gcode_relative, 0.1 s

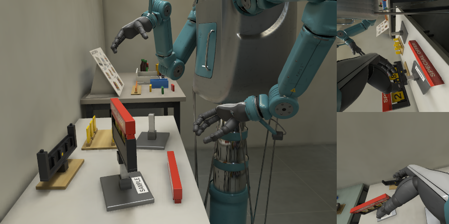R 399 34 1182, 17 86 -48, 88 -35 -31, 96, tips 15 -12 123, 21 106 124, 4 106 125. L 237 343 943, 82 4 -58, -17 97 -17, 33, tips 15 -23 124, 21 -71 125, 4 -71 125. Base. Camera 485 1076 1216, -20 -95 -26, -98 21 -1

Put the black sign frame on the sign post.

T2 G91 G1 X0.0 Y0.0 Z0.0 A0.0 B0.0 C0.0 S33.7
M100 (base) 4.0 22.3 1.7
